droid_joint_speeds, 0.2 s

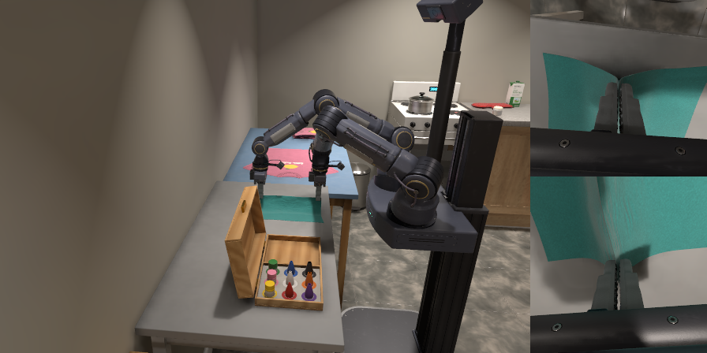R joints -18 67 -28 63 8 54 0, 613 -152 58, 0 0 -100, -2 100 0, 3. L joints -26 73 32 88 -58 57 89, 366 -156 58, 0 0 -100, -2 100 0, 2. Torso joints 579. Base. Camera 436 1381 783, 10 -92 -38, -99 -10 0

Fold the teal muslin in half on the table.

[0.10, -0.39, -0.06, 0.05, -0.07, 0.27, -0.17, 1.00, -0.24, -0.03, 0.26, -0.48, 0.24, 0.50, -0.16, 0.95, 0.001, 0.000, 0.000, 0.00]
